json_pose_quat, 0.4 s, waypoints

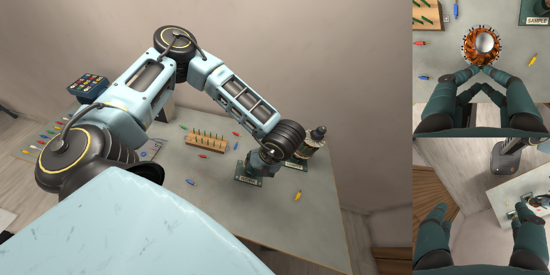R 273 -389 589, 0 0 -100, 0 100 0, 112, tips 19 -66 131, 19 66 131, -19 66 131, -19 -66 131. L 387 66 167, 15 6 -99, 42 -91 1, 3, tips 19 9 131, 19 -10 131, -19 -6 131, -19 7 130. Base. Head 42 54. Camera 107 48 648, 43 39 -81, 67 -74 0
{"right": {"position": [0.273, -0.389, 0.589], "rotation": [0.001, 0.001, -1.000, -0.001], "gripper": 0.112, "thumb": [0.019, -0.066, 0.131], "index": [0.019, 0.066, 0.131], "middle": [-0.019, 0.066, 0.131], "ring": [-0.019, -0.066, 0.131]}, "left": {"position": [0.387, 0.066, 0.167], "rotation": [0.014, -0.973, -0.215, -0.082], "gripper": 0.003, "thumb": [0.019, 0.009, 0.131], "index": [0.019, -0.010, 0.131], "middle": [-0.019, -0.006, 0.131], "ring": [-0.019, 0.007, 0.130]}, "base": [0.000, 0.000, 0.000], "head": [0.735, 0.943]}

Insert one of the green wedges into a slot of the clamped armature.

{"left": {"rotation": [0.015, -0.974, -0.213, -0.081], "gripper": 0.016, "thumb": [0.019, 0.016, 0.131], "index": [0.019, -0.016, 0.131], "middle": [-0.019, -0.014, 0.131], "ring": [-0.019, 0.014, 0.131]}, "head": [0.733, 0.942]}
